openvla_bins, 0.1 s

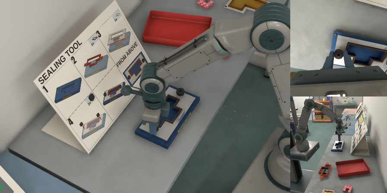R 30 94 1420, 3 65 76, 23 -74 63, 27. Base. Camera 1194, -3 -65 -76

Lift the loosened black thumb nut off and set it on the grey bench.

128 127 127 128 128 128 29 128 128 128
